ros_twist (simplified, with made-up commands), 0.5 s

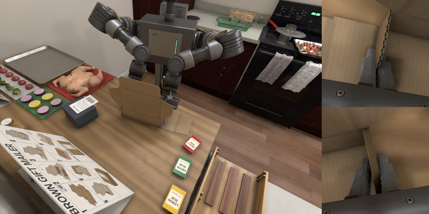R 583 -92 36, 53 -17 -83, -11 -99 13, 15. L 596 118 19, 48 -4 -88, -9 -100 0, 2. Base. Camera 1122 197 642, -69 -13 -71, -24 97 6

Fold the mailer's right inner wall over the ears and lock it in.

right_twist: {linear: {x: -0.001, y: -0.003, z: -0.030}, angular: {x: 0.00, y: -0.01, z: 0.00}}
right_gripper: {position: 0.015}
left_twist: {linear: {x: 0.000, y: 0.000, z: 0.000}, angular: {x: 0.00, y: 0.00, z: 0.00}}
left_gripper: {position: 0.000}
cmd_vel: {linear: {x: 0.000, y: 0.000}, angular: {z: 0.000}}
